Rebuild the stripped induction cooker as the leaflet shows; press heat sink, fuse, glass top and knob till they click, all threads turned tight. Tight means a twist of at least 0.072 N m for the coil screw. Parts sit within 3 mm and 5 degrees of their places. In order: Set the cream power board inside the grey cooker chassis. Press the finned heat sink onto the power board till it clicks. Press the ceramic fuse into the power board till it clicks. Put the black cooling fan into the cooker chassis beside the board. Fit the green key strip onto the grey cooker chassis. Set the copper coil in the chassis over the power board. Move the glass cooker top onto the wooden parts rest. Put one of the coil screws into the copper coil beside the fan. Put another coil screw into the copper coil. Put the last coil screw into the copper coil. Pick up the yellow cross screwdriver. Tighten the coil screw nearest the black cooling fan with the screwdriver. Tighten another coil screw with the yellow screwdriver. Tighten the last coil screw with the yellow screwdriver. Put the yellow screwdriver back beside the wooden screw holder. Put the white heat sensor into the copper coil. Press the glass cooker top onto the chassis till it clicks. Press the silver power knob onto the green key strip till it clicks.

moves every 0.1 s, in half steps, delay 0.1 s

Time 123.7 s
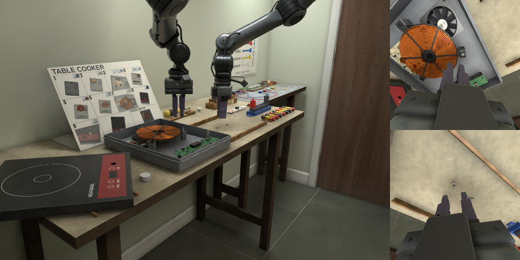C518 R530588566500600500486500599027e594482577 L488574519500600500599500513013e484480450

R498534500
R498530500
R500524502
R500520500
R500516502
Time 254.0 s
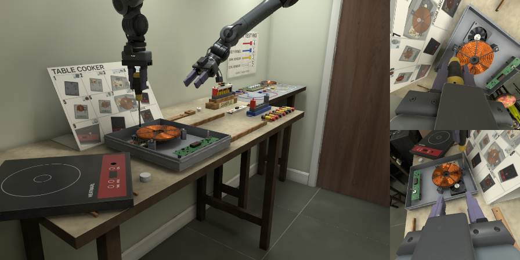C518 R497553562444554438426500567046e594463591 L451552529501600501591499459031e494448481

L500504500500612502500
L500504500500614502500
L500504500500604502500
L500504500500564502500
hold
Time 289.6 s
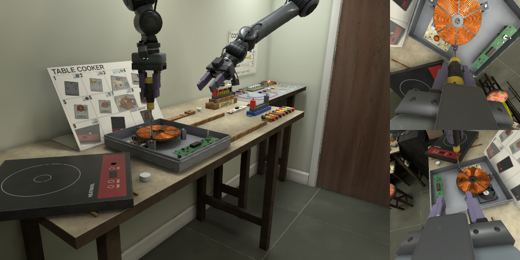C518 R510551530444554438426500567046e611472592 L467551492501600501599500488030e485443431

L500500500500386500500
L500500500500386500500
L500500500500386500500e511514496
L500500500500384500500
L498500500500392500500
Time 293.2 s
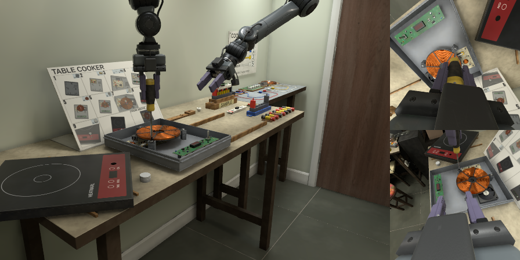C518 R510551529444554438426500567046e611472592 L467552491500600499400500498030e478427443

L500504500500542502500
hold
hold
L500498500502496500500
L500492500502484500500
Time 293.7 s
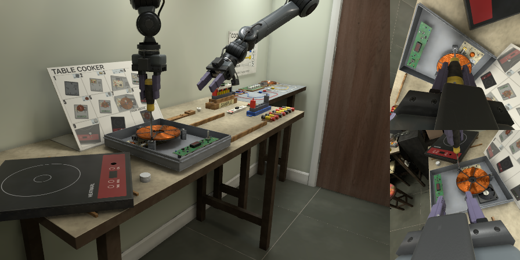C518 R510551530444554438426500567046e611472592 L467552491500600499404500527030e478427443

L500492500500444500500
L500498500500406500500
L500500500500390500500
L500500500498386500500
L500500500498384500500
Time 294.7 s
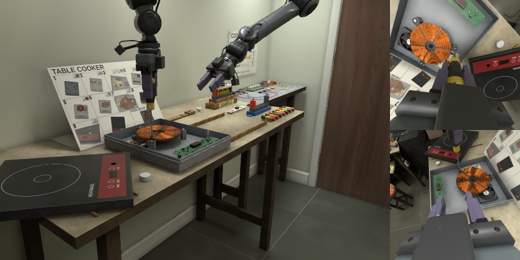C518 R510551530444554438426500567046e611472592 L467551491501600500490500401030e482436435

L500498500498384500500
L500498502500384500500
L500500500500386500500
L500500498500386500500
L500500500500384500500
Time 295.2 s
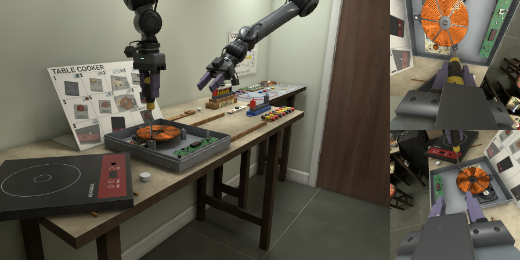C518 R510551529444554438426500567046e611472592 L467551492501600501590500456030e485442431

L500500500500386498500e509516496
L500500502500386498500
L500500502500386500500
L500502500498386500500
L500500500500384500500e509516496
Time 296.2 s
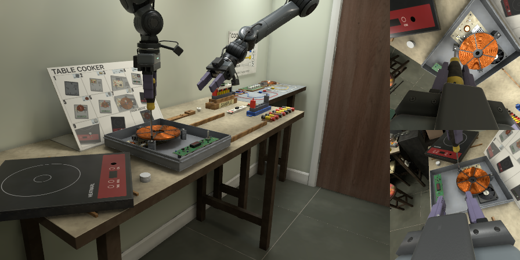C518 R510551529444554438426500567046e611472592 L467551491500600501508499600030e491451428

L500500500
hold
L500506500500508500500
L500512500500522500500
L500508500500558500500
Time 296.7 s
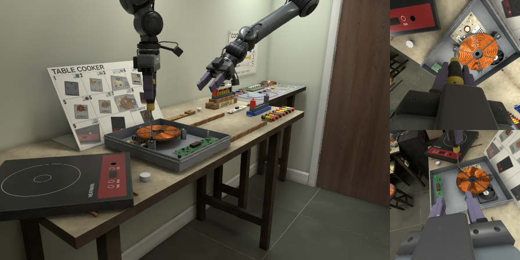C518 R510551530444554438426500567046e611472592 L467552492500600500511500599030e491451429

L502506500500594500500
L502504500500608500500e487480506
L502504498500612500500
L500504498500612500500
L502504498500612500500
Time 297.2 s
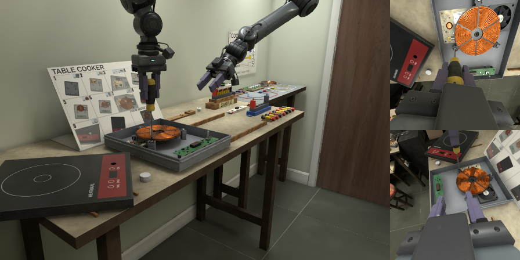C518 R510551530443554438426500567046e611472592 L467552492501600501591499542030e488446431

L502506498500612500500e486478510
L500506498500612500500
L500506498500612502500
L502506498500614502500
L500506498502614502500
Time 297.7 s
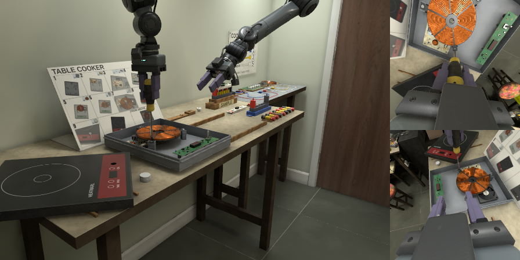C518 R510551530443554438426500567046e611472592 L467552492501600500586499449030e485442433

L500506498502612502500
L500506500500612502500
L500506500500604502500e489480516
L500506500502566502500
hold
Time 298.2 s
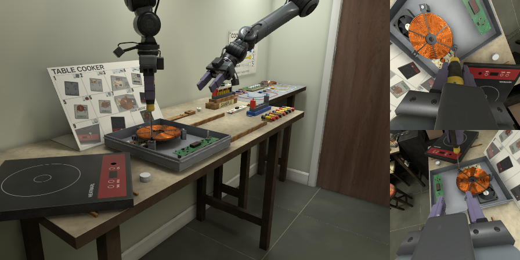C518 R510551529443554438426500567046e611472592 L467552492502600500501500400030e482436436

hold
hold
L500504500500522502500
L500504500500544502500
L500506498502552500500
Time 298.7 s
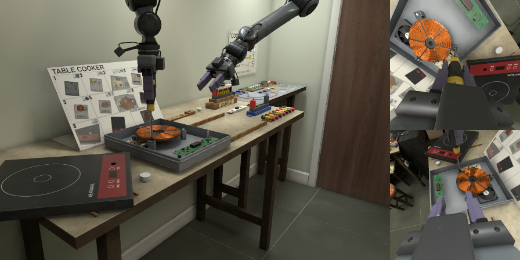C518 R510551530444554438426500567046e611472592 L467552492501600499482499402030e481436437

L500504498502552500500
L500504500500552502500
L500504500500550502500
L500504500502538500500
L500500500500500500500
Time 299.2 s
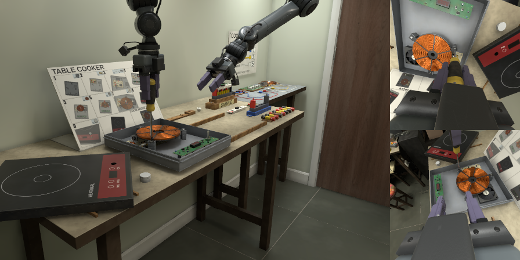C518 R510551530443554438426500567046e611472592 L467552492501600499443500418030e481434438

hold
hold
hold
hold
L500500500500504500500
L500502498500526500500
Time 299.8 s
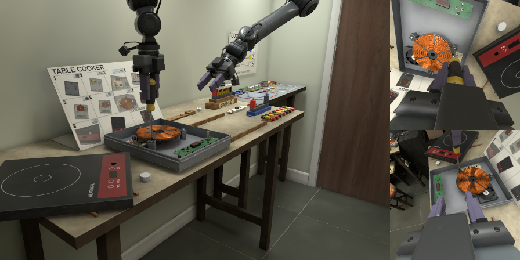C518 R510551530444554438426500567046e611472592 L467552492501600499446500416030e481434438

L500504498500548502500
L500504498500556502500
L500504498500556502500
L500504498500536502500
hold
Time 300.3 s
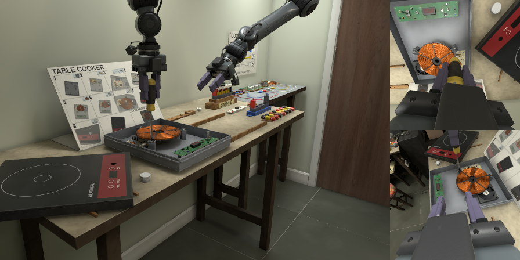C518 R510551530443554438426500567046e611472592 L467552491500600499416500445030e480432439

L498504500
hold
L498504500500506502500
L500504500500528502500
L500504500500550502500
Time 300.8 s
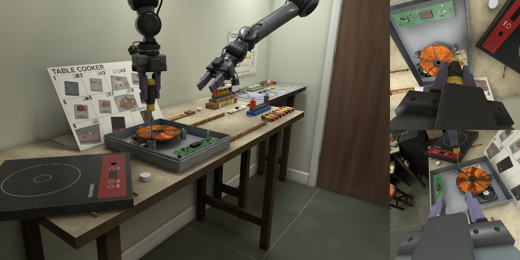C518 R510551530444554438426500567046e611472592 L467552491501600499415500448030e480432439

L500504500500558502500
L498504500500558502500
L498504500500538500500
hold
hold
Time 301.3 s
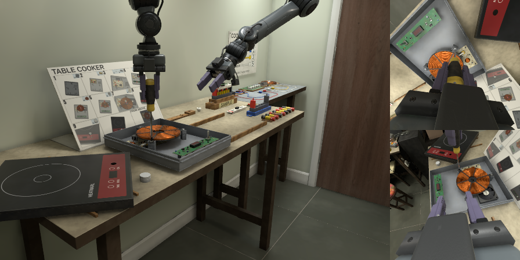C518 R510551530443554438426500567046e611472592 L467552491501600499401501489030e479430441

L500502498500496502500
L500498498500488502500
L500492500500488502500
L498488500e496486501
L500484500e496486499
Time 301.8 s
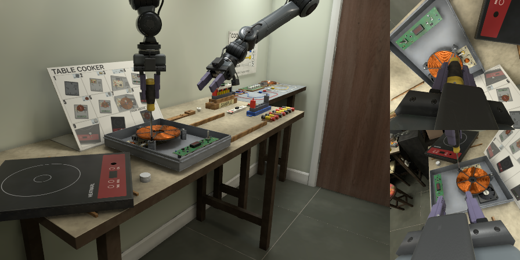C518 R510551530444554438426500567046e611472592 L467552491500600499402499483030e479430440

L500484502
hold
hold
hold
R516484468517490485500 L511498504501472494500
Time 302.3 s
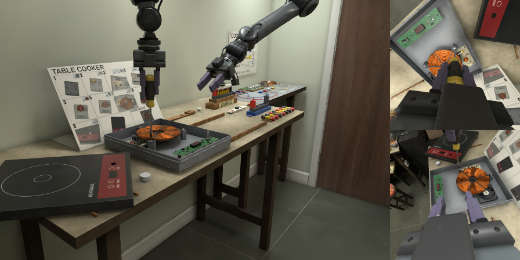C518 R510551530444554438426500567046e611472592 L467549491499600499402499482030e478428440

R529470444533482474500 L523498508501444486500
R520476461526488482500 L523500508499436484500
R510494488510496492500 L525500509499436486500
L529500509499438486500
L524498511501438484500
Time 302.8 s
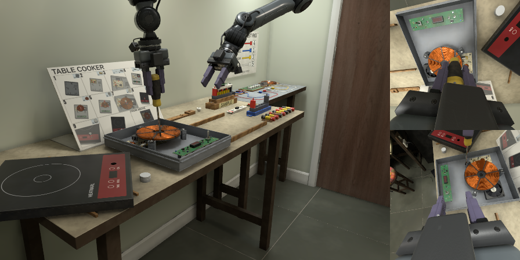C518 R515547522457571444421500561046e606468594 L472549493510599501420509440030e480431439

L522498512501436484500
L524500511499436486500
L522500512499436486500
L522498512501436484500e509510475
L522498512501436484500e509506473
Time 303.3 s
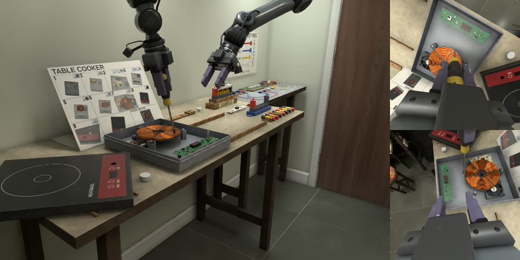C518 R515547522457571444421500561046e605468594 L479549497522597512478517404030e482436432

L522498512499436486500
L522498514499436486500
L520500512501436486500
L521498510499438484500
L520498512496440479500
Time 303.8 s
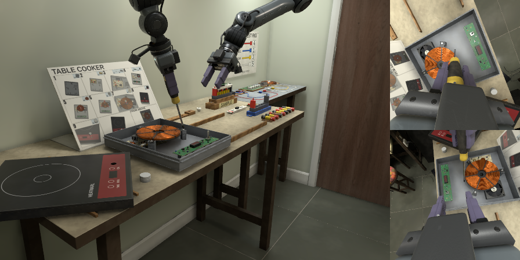C518 R515547522457571444421500561046e605468594 L485548500524594525534516407030e485438425

L522498512491442474500
L524498511487444469500
L525498509486446467500
L525498509486448465500
L524498511486446465500
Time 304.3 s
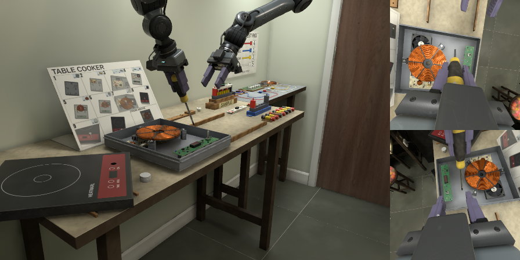C518 R515547522457571444421500561046e605468594 L492548503533589532582489444030e488443423

L524498511484446465500e506512499
L522498510486446465500e505508497
L522498512486446467500e510514492
L521498510486446467500
L520498512486446465500
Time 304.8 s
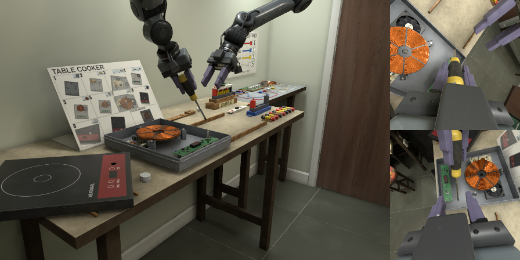C518 R515547522457571444421500561046e605468594 L498547506542582539590458490030e490446422

L519498510486446465500
L517498509486446465500
L515500509486446465500
L513504508486448467500
L517516509488460475500
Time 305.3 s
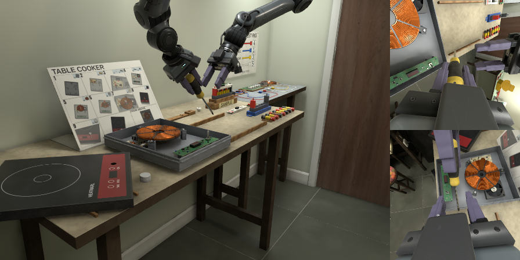C518 R515547522457571444421500561046e605468594 L503547509545573551563433540030e495451417

L521528510493474484500
R500500500 L513522508498486491500
L504508503
hold
hold
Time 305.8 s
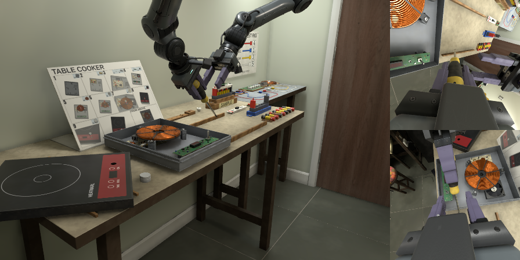C518 R515547522457571444421500561046e605468594 L506552511543570557542429556030e499455416

R490518486
R479536472
R474538465
R479534472
R485526481
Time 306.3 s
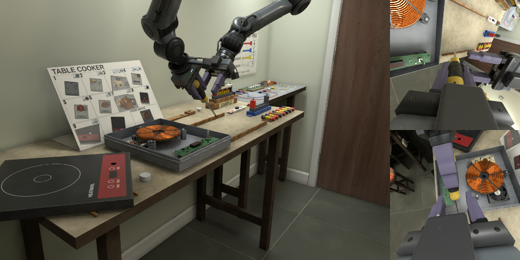C518 R510553516457571444421500561046e599471585 L506552510543571557543429556030e499455416

R490518488
R495508493
R500502498500500500500
R500500500
R500500502500500500460
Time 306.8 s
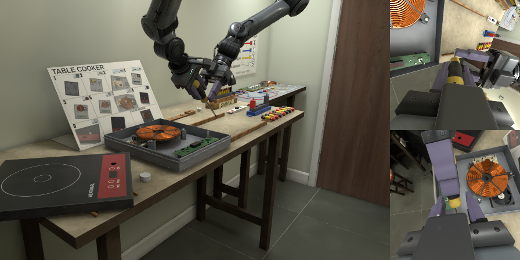C518 R508557513457571444421500561046e598472583 L506552510543570557543429556030e499455416

R498498500500500500460
R500500500500500500460
R500500500
hold
R500500500500500500466
hold
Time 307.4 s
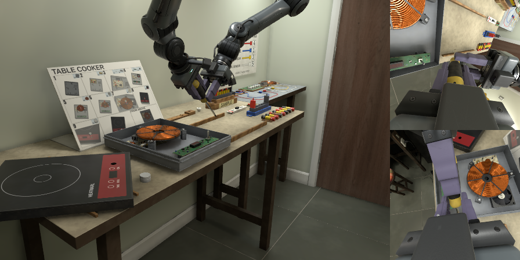C518 R509557513457571444420500561027e598472583 L506552511543571557543429556030e499455416

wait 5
L502500498500500500518
hold
hold
hold
hold
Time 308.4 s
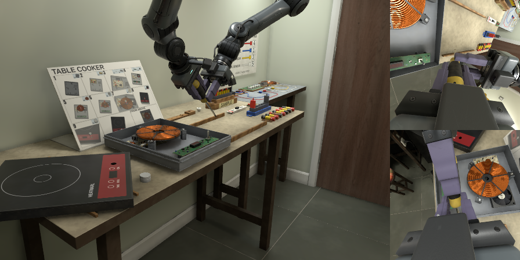C518 R509557513457571444420500561027e598472583 L506552510542571557543429556036e499455416

hold
L488482488
L470452464
L454440441
L448450431
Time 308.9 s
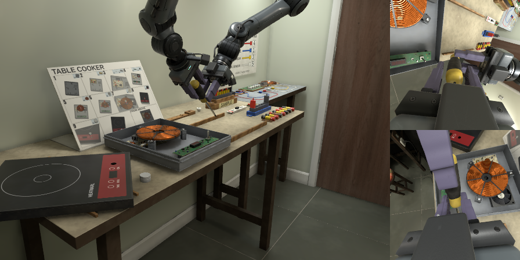C518 R509557514457571444421500561027e598472583 L504547507542571557543429556048e498451412

L447470427
L441488422e492460478
L453498436
L477498471
hold
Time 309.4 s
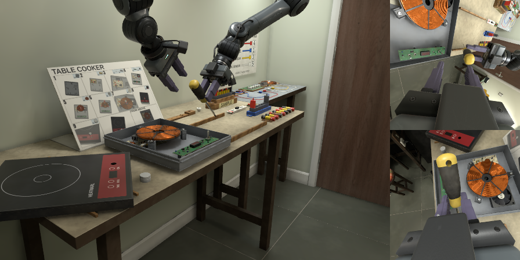C518 R508557513457571444421500561027e598472583 L489539487542571557543429556048e496439403

hold
hold
R500470500
R500442500
R500432502e504480535
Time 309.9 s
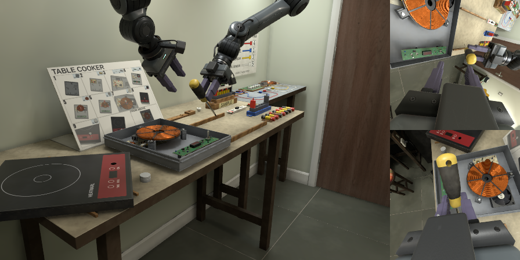C518 R508552513457571444421500561027e599470586 L488539487542571557543429556048e496439403

R500436500
R498462500
R498488500
hold
hold
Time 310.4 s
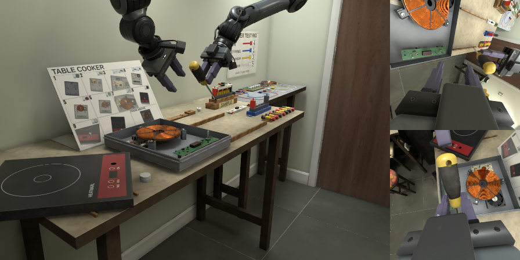C518 R508542514457571444421500561027e599468590 L488539487542571557543429556048e496439403

hold
B500500505
B500500515
B500500526
B500500535
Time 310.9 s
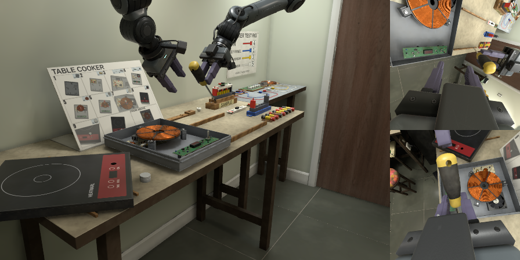C518 R507542509460571442418500557027e595468589 L489539482540571559540429558048e500439399

B500500544
B500501553
B500501560
B500500566
B500500571
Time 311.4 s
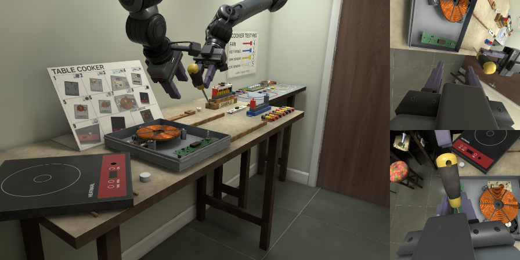C518 R505542490471571435409500541027e579468586 L492539460528571565529429565048e516439383

B500500575
L500500498 B500501577
B500501577
B500500576
B500500574
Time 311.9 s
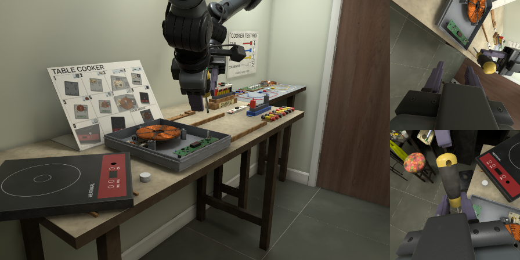C518 R510542461491571430401500513027e552468574 L506539428508571570509429570048e551439361

B500500571
B500501567
B500501560
B500500553
B500500544
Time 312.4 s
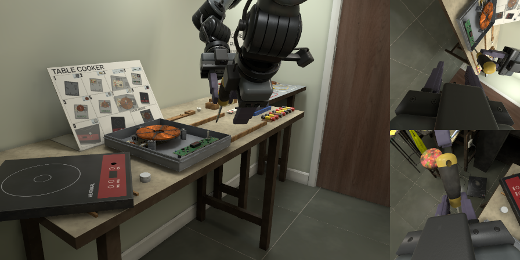C518 R521542435511571430401500485027e530468554 L527539402489571570489429570048e592439350

B500500535
B500500526
B500500516
hold
hold
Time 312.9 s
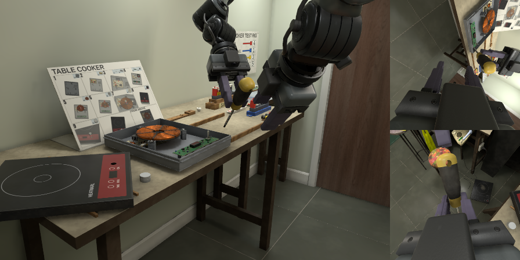C518 R526542428517571431403500477027e524468547 L535539396483571569483429568048e604439349

hold
hold
hold
R500504500 L500504500
R500516500e500516500 L500516500e500516500
R500532500e500534502 L500532500e500532500
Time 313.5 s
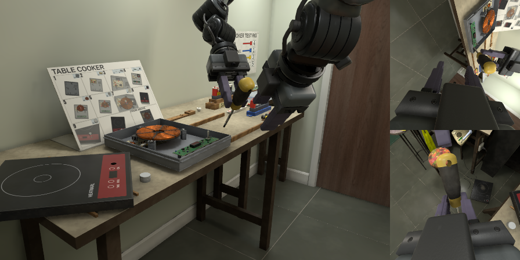C518 R526542428517571431403500477027e524468547 L535539396483571569483429569048e604439349

R500544500e500544500 L502544502e500544500
R500550500e502544498 L500550500e498548502
R500548500e502544498 L500550500e497546504
R500544500e502542500 L500544500e500542502
R500538500e500540500 L500538498e500540500
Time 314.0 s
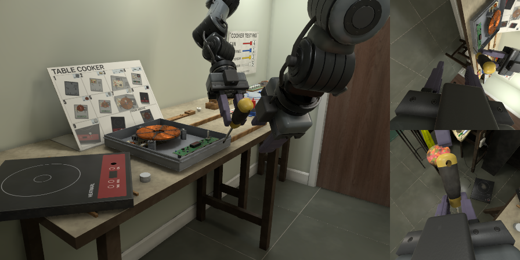C518 R526554428517571431403500477027e525479546 L535552396483570569483429568048e604451350

R500536500e498538502 L500536498e500538498
R500538500e498540500 L500540500e500540500
R500538500e500540500 L498538500e500540500
R500528500e497536504 L500528500e503532496
Re495522503 L500512500e505516497
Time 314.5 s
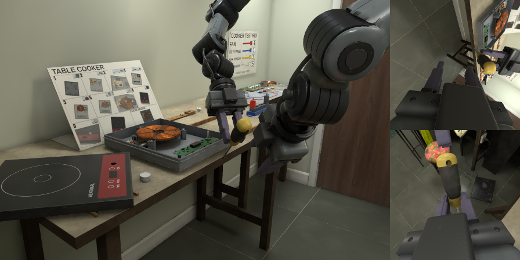C518 R526565429517571431403500477027e525490546 L535563396483570569483429568048e604462350

hold
hold
hold
hold
R497468516
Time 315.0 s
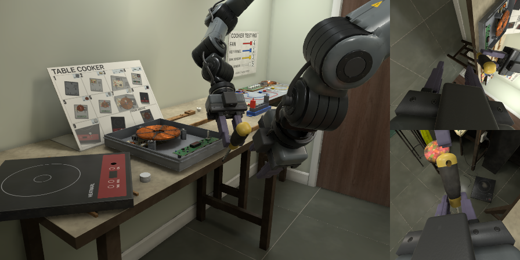C518 R526567428517571431403500477027e524493547 L535564396483571569483429569048e604464349

R491440537502502500500
R478454573508508500500
R473482601515512497500
R472496615517514497500
R470502616517514497500e498470585
